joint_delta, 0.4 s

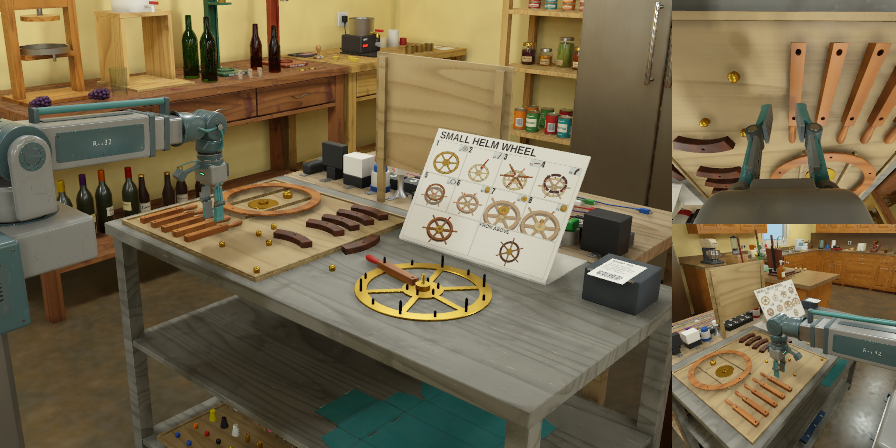R joints -5 86 27 27 0 -86 2, 561 42 70, 0 -1 -100, -4 100 -1, 30. Torso joints 606. Camera -557 -1486 703, 67 66 -33, 70 -72 0

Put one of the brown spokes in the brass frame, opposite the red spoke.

R481478500500504519544500
